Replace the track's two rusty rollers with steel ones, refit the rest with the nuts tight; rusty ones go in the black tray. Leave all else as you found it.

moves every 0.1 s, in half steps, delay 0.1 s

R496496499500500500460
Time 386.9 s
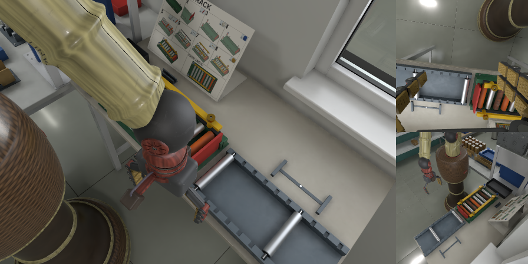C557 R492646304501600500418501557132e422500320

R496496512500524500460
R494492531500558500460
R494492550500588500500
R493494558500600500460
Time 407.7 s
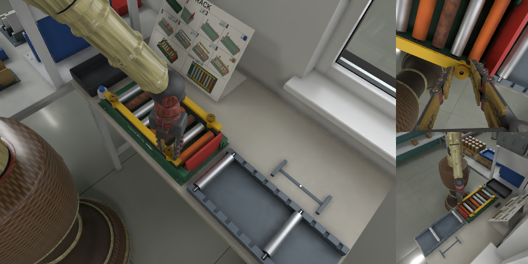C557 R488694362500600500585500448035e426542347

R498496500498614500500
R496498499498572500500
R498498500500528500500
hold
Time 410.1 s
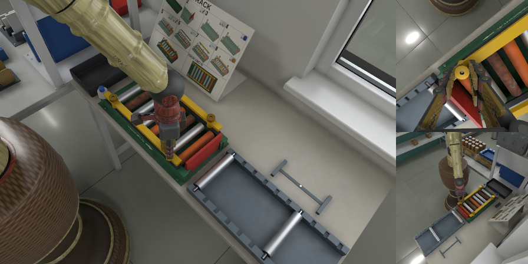C557 R487694361500600500472500596027e425542347

R498492500502378500500
R498492500502378500500
R498492500502378500500
R498492500502378500500
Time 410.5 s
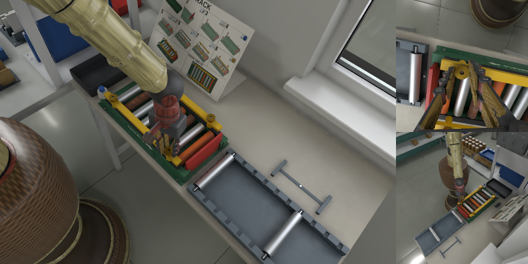C557 R487694361500600500409500540027e425542347

R498492500502378500500
R498492500500376500500
R498492500500376500500
R498492500500378500500
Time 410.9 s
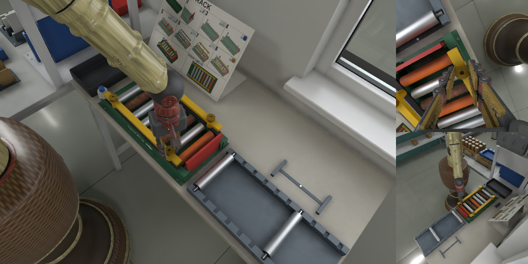C557 R488694361500600500416500446027e425542347

R498490500500378500500
R498490500502378500500
R498490500502386500500
R498490500500426500500
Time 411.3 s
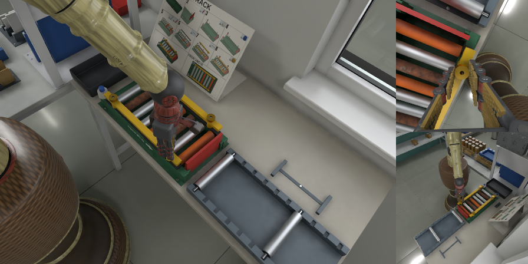C557 R488694361500600500486500401027e425542347

hold
hold
hold
R498490500502500500510
R498490500502504500508
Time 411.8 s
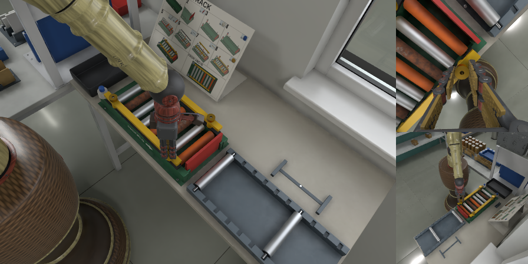C557 R488694361500600500498500400027e425542347

R498490500500512500500
R498490500500528500500
R498490500500564498500
R496492498500600498500
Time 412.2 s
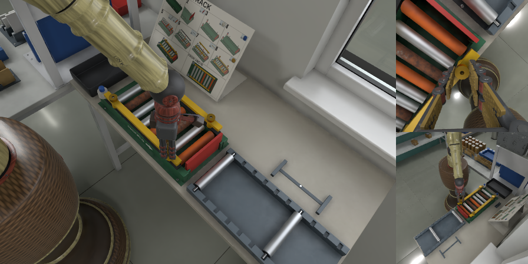C557 R488694362500600500489500401031e425542347

R494500497500618500500
R496502499500622502500
R498500500500622502500
R496498499498622500500
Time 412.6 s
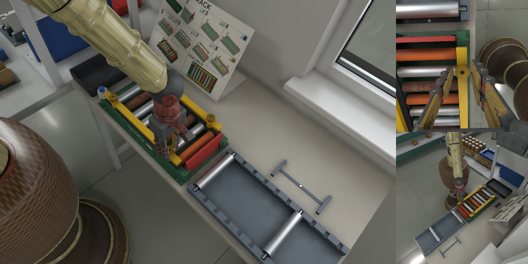C557 R488693362500600501416500446035e425542346

R496496499498622500500
R496496499500622500500
R498498500500622500500
R498498498500622500500
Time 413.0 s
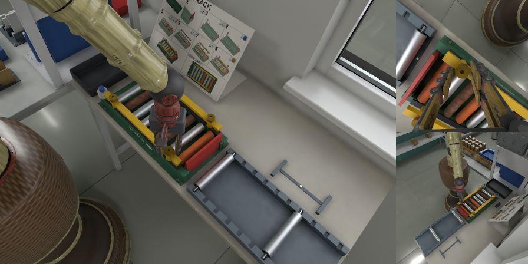C557 R488693362500600500402500519035e425542346

R498498500500622500500
R496496499500622500500
R496496499498622500500
R496496499498622500500
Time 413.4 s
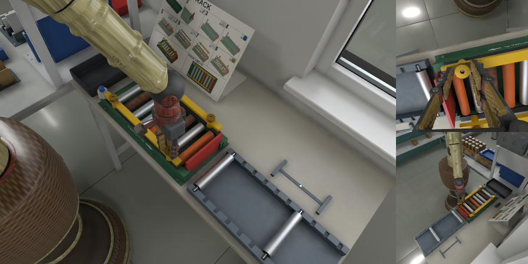C557 R488694361500600501452500588035e425542346

R498498500500622500500
R498498500500622500500
R498498500500622500500
R496496499500622500500
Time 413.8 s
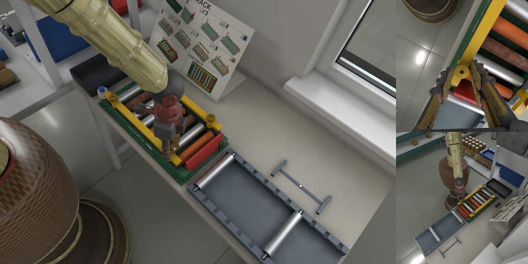C557 R488694361500600500546500589035e425542347

R496496499500622500500
R496496499500622500500
R498498500500622500500
R498498500498622500500
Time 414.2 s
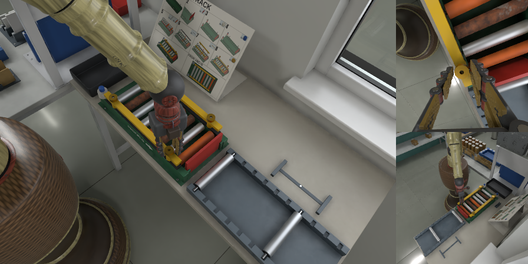C557 R488694362500600500595500532035e425542346

R498498500498620500500
R498496500500620500500
R496496499500622500500
R496496498500614500500
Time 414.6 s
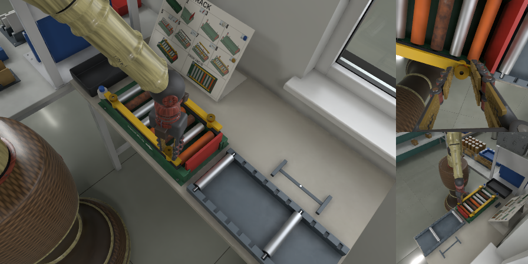C557 R488694362500600500585500448035e426542347

R496498499498574500500
R498498500
hold
R498496500
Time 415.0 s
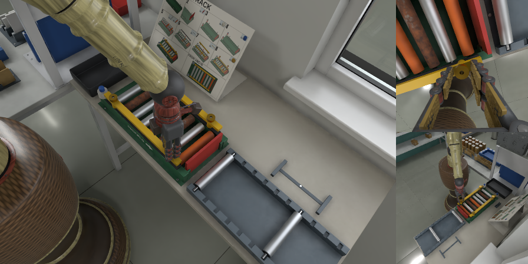C557 R488694361500600500546500411035e426542347

R496496499500500500487
hold
R498496500500496498500
R498496500500488498500
R498496500500472500500
